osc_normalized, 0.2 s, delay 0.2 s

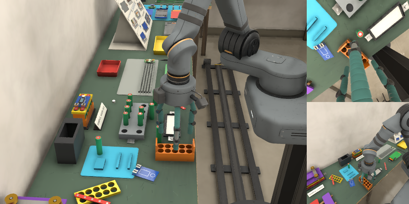R 382 120 72, 0 0 -100, 4 -100 0, 89. Base. Camera 388 1011 762, 6 -84 -54, -100 -7 0

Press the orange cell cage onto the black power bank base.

[-0.001, 0.000, -0.003, 0.000, 0.000, 0.000, -0.40, 0.000, 0.000, 0.000]
